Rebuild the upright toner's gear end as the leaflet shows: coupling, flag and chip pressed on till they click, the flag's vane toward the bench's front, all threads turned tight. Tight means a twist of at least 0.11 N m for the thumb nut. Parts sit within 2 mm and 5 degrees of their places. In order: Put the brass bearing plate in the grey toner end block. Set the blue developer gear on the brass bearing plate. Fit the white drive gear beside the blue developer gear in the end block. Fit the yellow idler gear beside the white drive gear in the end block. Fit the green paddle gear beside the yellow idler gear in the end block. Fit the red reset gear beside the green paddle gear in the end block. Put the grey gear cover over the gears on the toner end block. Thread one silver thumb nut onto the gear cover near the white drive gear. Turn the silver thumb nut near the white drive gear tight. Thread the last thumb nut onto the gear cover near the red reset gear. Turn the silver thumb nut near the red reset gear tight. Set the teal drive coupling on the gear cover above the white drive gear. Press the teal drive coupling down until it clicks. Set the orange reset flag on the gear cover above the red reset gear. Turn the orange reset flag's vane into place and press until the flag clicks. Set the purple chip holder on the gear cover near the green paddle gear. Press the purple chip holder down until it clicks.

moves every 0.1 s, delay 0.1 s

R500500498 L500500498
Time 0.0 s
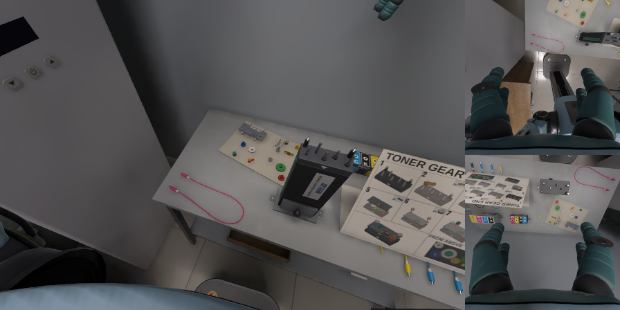C552 R576524339500600500403500525112t519434631i519566631m481566631r481434631e579505271 L467513334500600500597500475112t519566631i519434631m481434631r481566631e420495286

B501499496
B504498485
L501499499 B508495470
B512493455
B515490442
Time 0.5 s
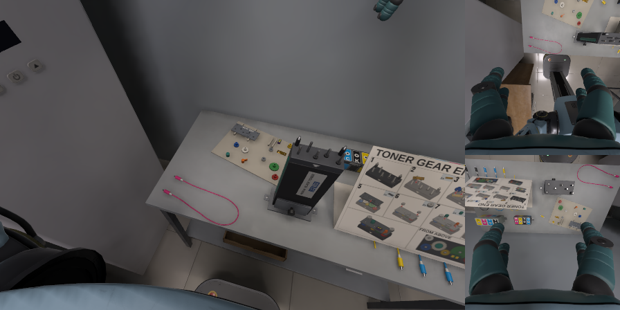C552 R576524340500600500403500525112t519434631i519566631m481566631r481434631e580505272 L467513335501600500597499475112t519566631i519434631m481434631r481566631e422495286

B517489432
B518487426
B519487423
B519487424
B518488428
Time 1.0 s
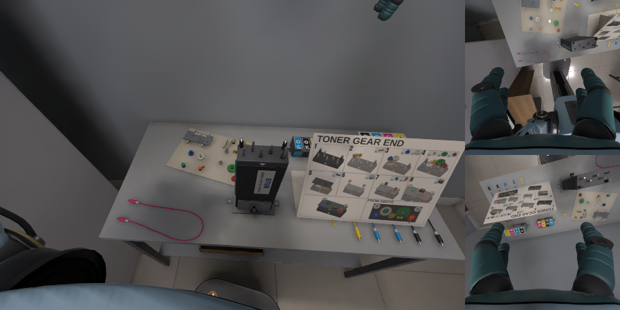C552 R576524339500600500403500525112t519434631i519566631m481566631r481434631e576505273 L467513334500600500597500475112t519566631i519434631m481434631r481566631e418495282

B516489436
B514491446
B511493459
B507495474
hold
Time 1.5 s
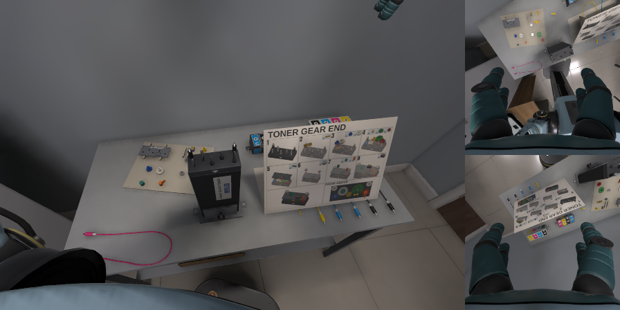C552 R576524339500600500403500525112t519434631i519566631m481566631r481434631e577505271 L467513334500600500597500475112t519566631i519434631m481434631r481566631e418495284

hold
hold
hold
hold
hold
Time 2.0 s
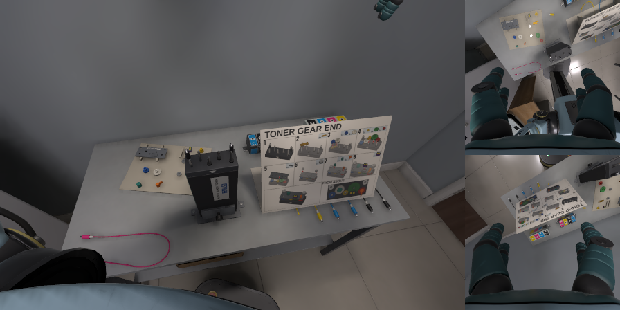C552 R576524339500600500403500525112t519434631i519566631m481566631r481434631e579505272 L467513334500600500597500475112t519566631i519434631m481434631r481566631e421495286

hold
hold
hold
hold
hold
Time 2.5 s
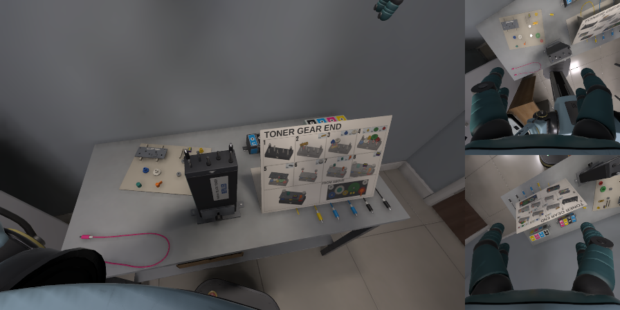C552 R576524339500600500403500525112t519434631i519566631m481566631r481434631e579505271 L467513334500600500597500475112t519566631i519434631m481434631r481566631e420495286

hold
hold
R500505498e499506502 L500505498e501505501
R500513498e499515502 L500513498e501513501
R500523498e501522500 L500522498e500522501
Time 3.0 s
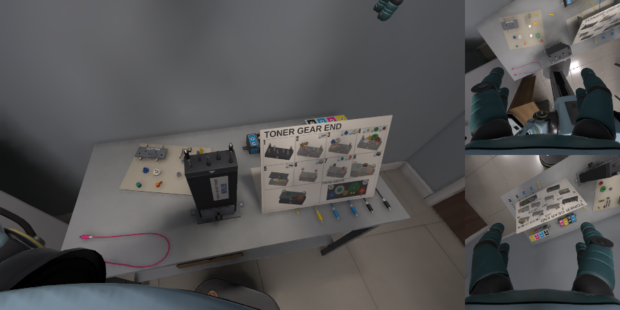C552 R576524339500600500403500525112t519434631i519566631m481566631r481434631e579505272 L467513334500600500597500475112t519566631i519434631m481434631r481566631e420495286

R500530498e505526499 L500529499e499527501
R500530498e504526498 L500530499e499528501
R500528498e502527500 L500528499e500527501
R500526497e500527501 L500526498e501526501
R500526497e499528502 L500525498e501526501
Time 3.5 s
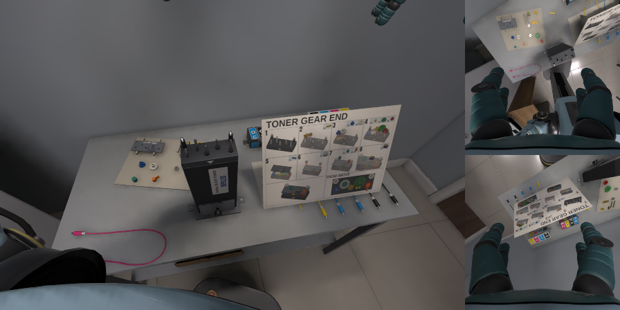C552 R576526339500600500403500525112t519434631i519566631m481566631r481434631e580505271 L467515334500600500597500475112t519566631i519434631m481434631r481566631e419495286

R500523498e495528503 L500522498e503526501
R501516499e491524505 L500515499e505521502
Re492515505
R500502498
hold
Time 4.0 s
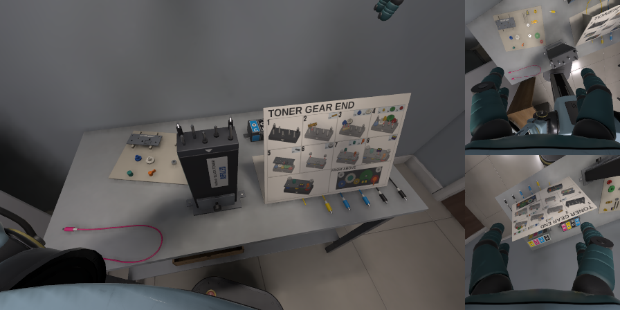C552 R576524339500600500403500525112t519434631i519566631m481566631r481434631e579505271 L467513334500600500597500475112t519566631i519434631m481434631r481566631e420495286

hold
R500500498
hold
hold
hold
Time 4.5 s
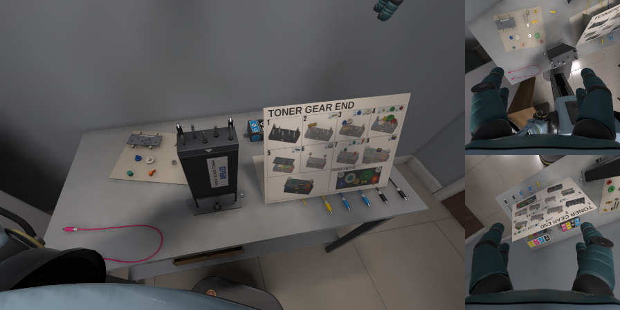C552 R576524339500600500403500525112t519434631i519566631m481566631r481434631e579505271 L467513334500600500597500475112t519566631i519434631m481434631r481566631e420495286

hold
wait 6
R501500494 L497510497499494500500t500488500i500512500m500512500r500488500
R501500489 L492522495498487500500
R502499481 L485540492497477500500t500489500i500511500m500511500r500489500
R503499473 L479553489496469500500t500489499i500510499m500510499r500489499
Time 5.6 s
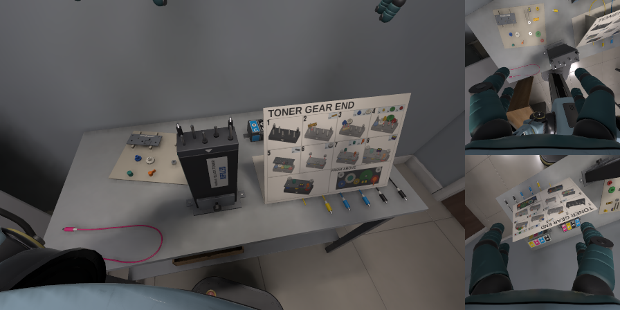C552 R576524337500600500403500525112t519434631i519566631m481566631r481434631e580504270 L465518334500600499599500484095t519555631i519444632m481444632r481556631e418496285

R503499465 L474565487495462500500t500489498i500511500m500511500r500489500
R504500458 L471571486494458499500t500489492i500511495m500511495r500489495
R505500454 L471574486494456498500t500484484i500512488m500512488r500488487e456536490
R506499451 L470575486494456498500t500485483i500517482m500517482r500483482e456543490
R506499450 L470575486495456497500t500491490i500514485m500514485r500486485
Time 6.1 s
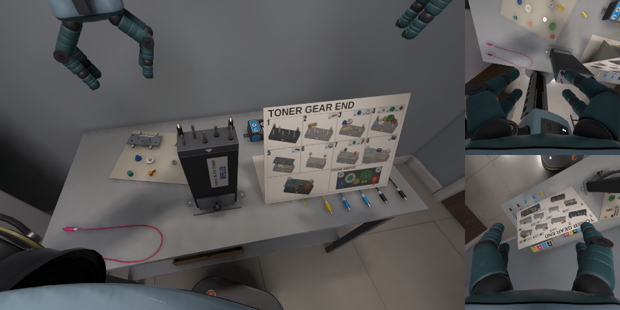C552 R578524320500600501403500525112t519434631i519566631m481566631r481434631e598500252 L452550328505600492588499547052t519532617i519464622m481464622r481536621e396510280

R506499450 L470574485495457497500t500497499i500509496m500509496r500491497
R505499454 L472568486496460496500t500498498i500503496m500503496r500497496
R504499460 L476562487497464497500t500494496i500507497m500507497r500493497
R504499465 L479560489497466497500t500499498i500500497m500500497r500500497e486631496
R504500468e511505477 L479565489498462496500t500497499i500505497m500505497r500495497e502633482
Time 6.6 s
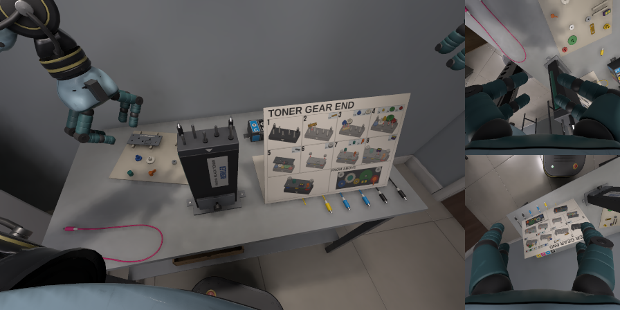C552 R580524303500600501403500525112t519434631i519566631m481566631r481434631e607502240 L442577324516598492551499586035t519525611i519474613m481474613r481525613e382537276

R504500471 L476572492497455495500t500502501i500498499m500498499r500503499e507602458
R504499476 L478575499498446495500e503556443
R503499482 L487571513499442495500r500503500e501525454
L502561533501443495500e501508483
L516550550502447495500e502499514
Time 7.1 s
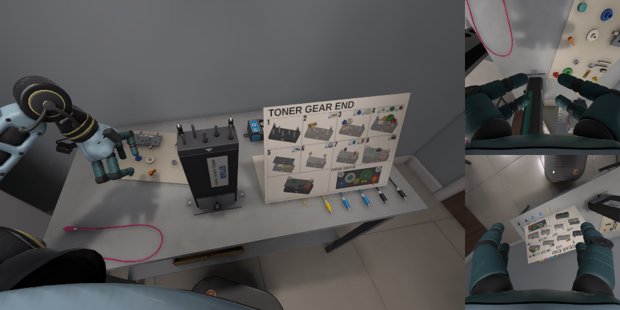C552 R581524293500600501403500525112t519434631i519566631m481566631r481434631e611504232 L436607325528596505482500598038t519527612i519473612m481473612r481527612e383577261

L527537561503452496500e503490538
L531529565504454496500e511496549
L533523566506455497500
L535521568507455497500
L538521569508455497500
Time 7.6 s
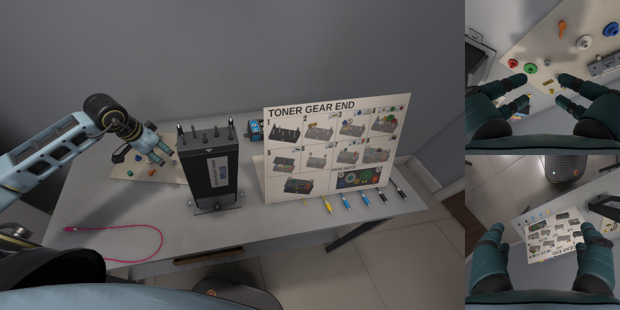C552 R581524293500600500403500525112t519434631i519566631m481566631r481434631e611504231 L448623351522594526422501563038t519527612i519473612m481473612r481527612e387577274

L538522567508456498500
L534524559507460499500
L526524547506467500500
L515524529505479501500
L505521514
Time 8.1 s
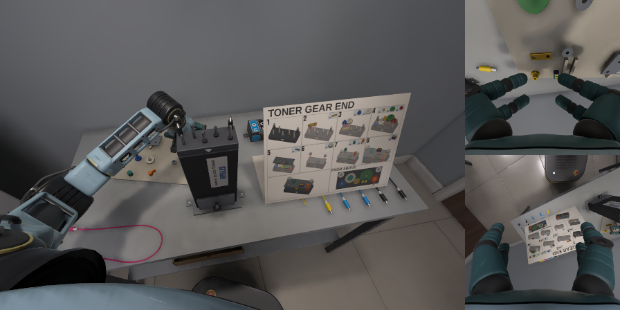C552 R581524292500600500403500525112t519434631i519566631m481566631r481434631e611504231 L463634378504590542400501508038t519527612i519473612m481473612r481527612e416595294

L498515504
L495509501
hold
hold
hold
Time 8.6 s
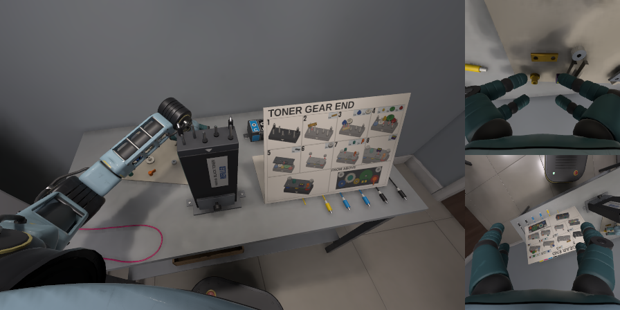C552 R581524293500600500403500525112t519434631i519566631m481566631r481434631e611504231 L464638379502590544400500505038t519527612i519473612m481473612r481527612e417596294

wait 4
R500499498 L499499499
hold
L499499498
R499499498
hold
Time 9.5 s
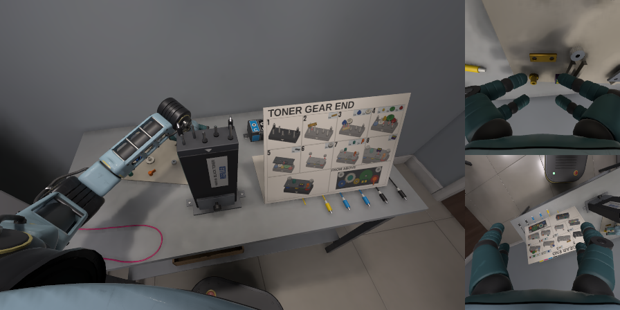C552 R581524292500600500403500525112t519434631i519566631m481566631r481434631e611504231 L463638379502590544400500505038t519527612i519473612m481473612r481527612e417596293

hold
L499507501
L499515502
R500500499 L499520502
L500518500
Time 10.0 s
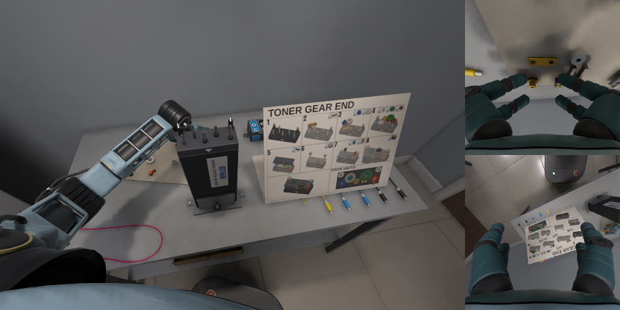C552 R581524292500600500403500525112t519434631i519566631m481566631r481434631e611504231 L463641380502590544400500505038t519527612i519473612m481473612r481527612e417597293

L500512499
Lt500498498i500503498m500503498r500497498
L499502500
L499502501t500498498r500497498
Li500501500m500501500r500499500
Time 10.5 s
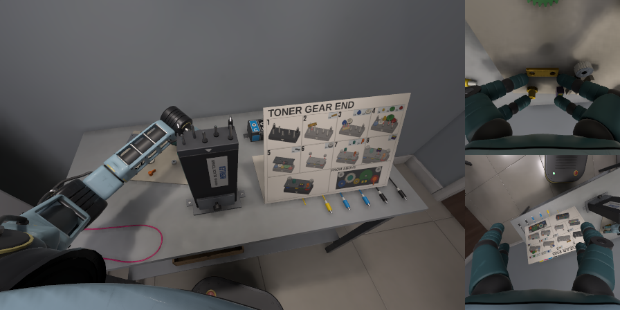C552 R581524292500600500403500525112t519434631i519566631m481566631r481434631e611504231 L463645380502590544400500505035t519525610i519475610m481475610r481525610e418598293

L500501500t500498499i500504498m500503498r500496498
Lt500497499i500504498m500504498r500496498
Li500504498m500504498r500496498
Lt500497498i500505498m500504498r500496498
Lt500496498m500504498r500496498
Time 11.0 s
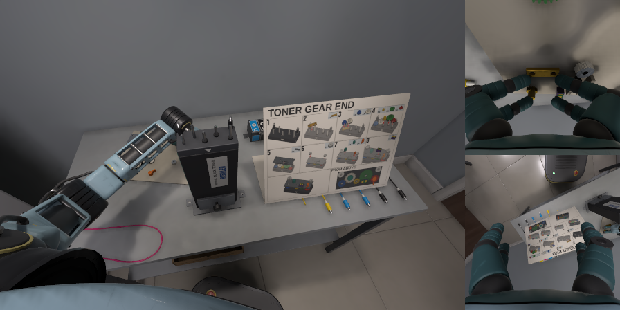C552 R581524292500600500403500525112t519434631i519566631m481566631r481434631e611504231 L463645380502590544400500505028t519522608i519478608m481480608r481520608e419598293

Li500505499m500504499
hold
Lr500498500
Lt500496499i500506498
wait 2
L499490500
L500479499
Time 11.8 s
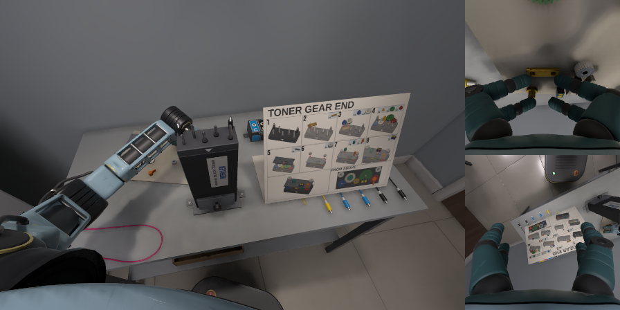C552 R581524292500600500403500525112t519434631i519566631m481566631r481434631e611504231 L463645380502590544400500505028t519522609i519478608m481483607r481516606e418598293

L501465496500504500500i500505498r500501501
L502456490498511500500t500498499i500504498m500498501r500502501
L505446480497524500500m500499501
L507438471495535501500t500497499i500505497r500501500
L510432465494544502500m500501500r500499500
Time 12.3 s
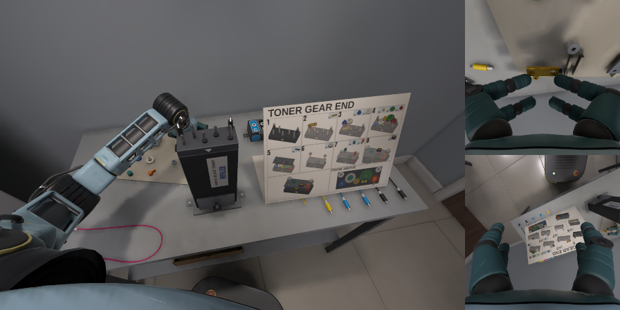C552 R581524292500600500403500525112t519434631i519566631m481566631r481434631e611504231 L464629376509591542402500521028t519522609i519478609m481482607r481518607e412592294

L511429462494548503500i500506497m500501499
L512429461494549503500t500496498r500498499
L512428461494549504500i500507497m500502499e495467520
L513428461495550505500e495457524
L512427461496550505500e496447525
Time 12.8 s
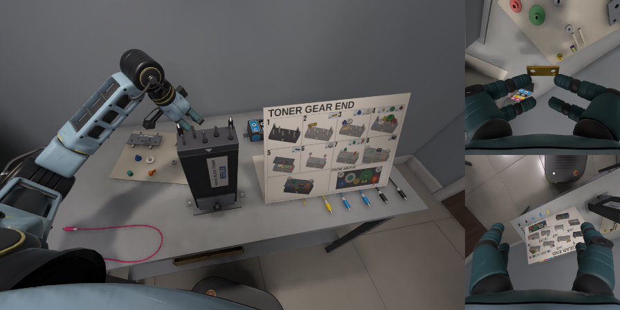C552 R581524292500600500403500525112t519434631i519566631m481566631r481434631e611504231 L469602362525594524433499574027t519522609i519479609m481484607r481516607e407583298

L512427460496549506500e498441524
L512428460497549506500e504442522
L513432459498552506500e511443521
L514439457499554506500e513445517
L518453447500553506500e510450509
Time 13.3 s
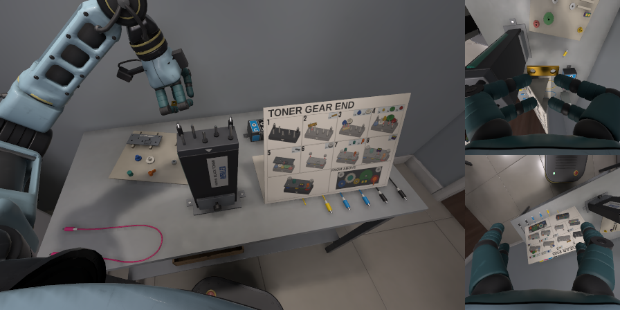C552 R581524292500600500403500525112t519434631i519566631m481566631r481434631e611504231 L474572345525597501500499600027t519522609i519479609m481485606r481516606e407559308

L521470436501548506500e507455504
L521488432502544505500e504464500
L519502438502539504500e502471498
L513512457500528502500e499482497
L507517476e498491497
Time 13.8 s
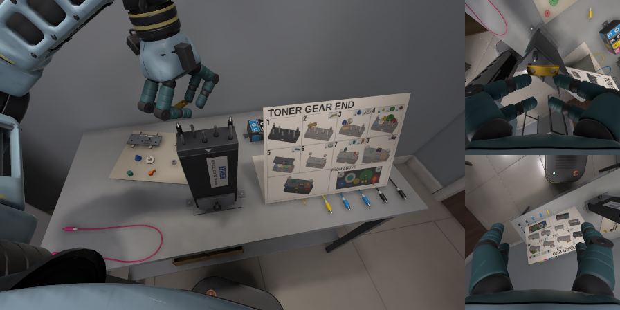C552 R581524292500600500403500525112t519434631i519566631m481566631r481434631e611504231 L483560318512599491568499573027t519522609i519479609m481485606r481516606e409539310

L502514490
L500509495
Li500506497m500499501r500500501
Lt500497499i500505497m500498501r500502501
Lm500497501
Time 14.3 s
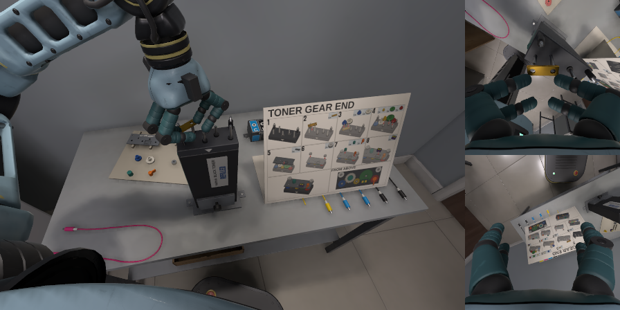C552 R581524292500600500403500525112t519434631i519566631m481566631r481434631e611504231 L484565313511599488574500567028t519522609i519478609m481485607r481516607e408539309

Lr500502501
Li500504498
hold
L499500500
L499501501
L499503501
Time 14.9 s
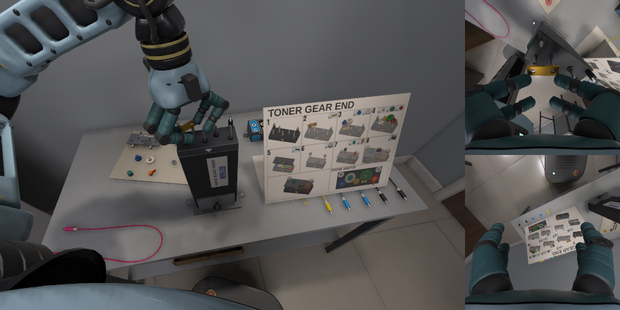C552 R581524292500600500403500525112t519434631i519566631m481566631r481434631e611504231 L484565313511599488574500567028t519522609i519478609m481482607r481518608e408539309

L499504500
L499506500
L499506499
L500507499
L500506499
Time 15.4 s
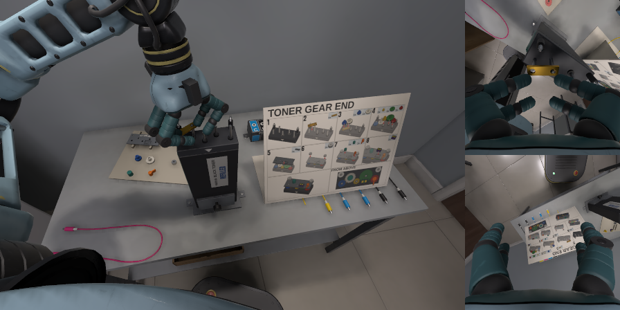C552 R581524292500600500403500525112t519434631i519566631m481566631r481434631e611504231 L484567314511599488574500567028t519522609i519478609m481482607r481518608e408540309

L500507499
L499506499
L499507499
L499506499
L500507499
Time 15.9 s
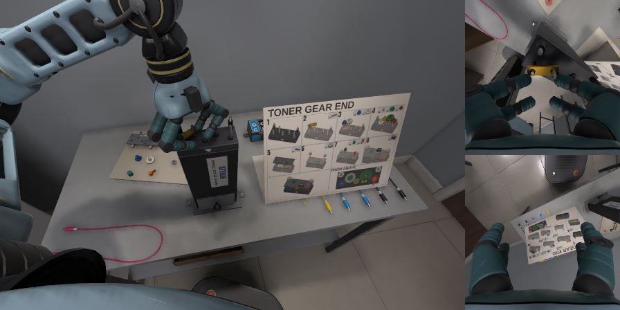C552 R581524292500600500403500525112t519434631i519566631m481566631r481434631e611504231 L484571314511599488574500567028t519522609i519478609m481482607r481518608e407542308

L500506499
L500507499
L500507499
L500507499
L499506499
